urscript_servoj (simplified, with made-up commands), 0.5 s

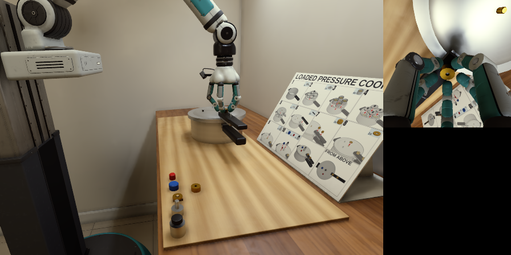R joints 7 46 94 0 39 9, 628 -67 154, 0 0 -100, 96 -27 0, 32, tips 0 -24 147, 23 -7 147, 14 20 147, -14 20 147, -23 -7 146. Torso joints 862. Base. Camera 375 -828 328, 16 94 -30, 98 -18 -4
servoj([0.1190, 0.8097, 1.6413, -0.0013, 0.6888, 0.1552])
rq_move(203)
set_thumb([0.000, -0.024, 0.147])
set_index([0.023, -0.007, 0.147])
set_middle([0.014, 0.020, 0.147])
set_ring([-0.014, 0.020, 0.147])
set_little([-0.023, -0.007, 0.146])
set_torso([0.862])
set_base([0.000, 0.000, 0.0000])

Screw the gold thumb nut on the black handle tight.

servoj([0.1188, 0.8101, 1.6395, -0.0017, 0.6900, -0.8844])
rq_move(202)
set_thumb([0.000, -0.025, 0.147])
set_index([0.024, -0.007, 0.146])
set_middle([0.015, 0.020, 0.147])
set_ring([-0.015, 0.021, 0.147])
set_little([-0.024, -0.008, 0.146])
